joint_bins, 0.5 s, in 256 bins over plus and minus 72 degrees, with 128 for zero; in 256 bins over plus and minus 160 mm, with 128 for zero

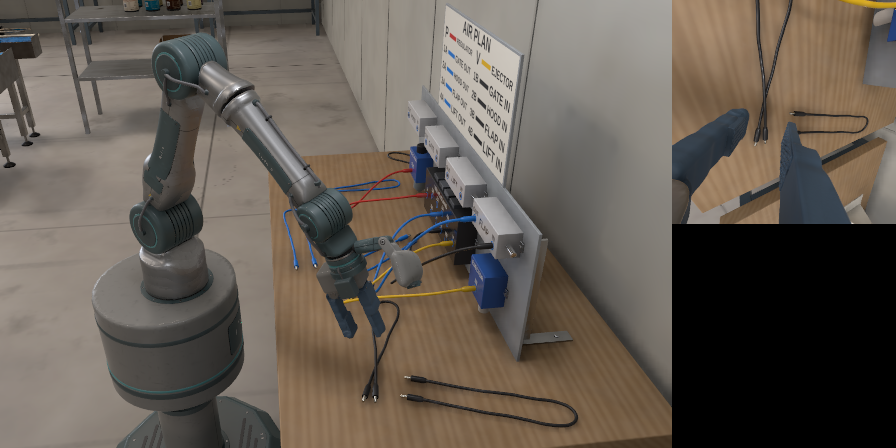R joints 38 16 114 16 28 59, 490 -317 913, 38 -13 -92, 86 -31 40, 44. Torso joints 49. Base. Camera 414 -1222 1663, 0 87 -50, 100 -1 -1

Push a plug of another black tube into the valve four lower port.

127 136 131 135 117 121 125 128 128 128 128
